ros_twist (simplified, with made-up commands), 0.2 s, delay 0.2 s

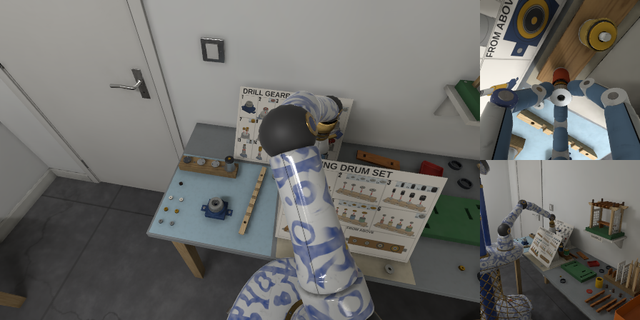R 578 28 111, 1 0 -100, -100 -7 -1, 20, tips 0 -17 146, 17 9 146, -15 10 146. Base. Camera 15 166 781, 61 13 -78, 20 -98 0

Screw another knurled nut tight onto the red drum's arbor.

twist: {linear: {x: 0.000, y: 0.000, z: 0.000}, angular: {x: 0.00, y: 0.00, z: 0.00}}
gripper: {position: 0.023}
thumb: {thumb_x: 0.000, thumb_y: -0.031, thumb_z: 0.011}
index: {index_x: 0.051, index_y: 0.022, index_z: 0.016}
middle: {middle_x: -0.044, middle_y: 0.030, middle_z: 0.016}
cmd_vel: {linear: {x: 0.000, y: 0.000}, angular: {z: 0.00}}
